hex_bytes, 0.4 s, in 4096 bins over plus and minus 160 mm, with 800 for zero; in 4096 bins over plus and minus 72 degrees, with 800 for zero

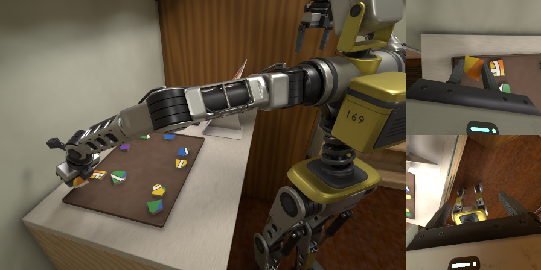R 422 183 909, 0 100 0, 93 0 36, 110. L -416 513 529, -46 85 27, 50 0 87, 40. Base. Camera 1441, 0 54 84, 100 0 0

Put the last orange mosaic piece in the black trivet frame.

80080080080080080000077BA4F7AD800800800BA9800800800
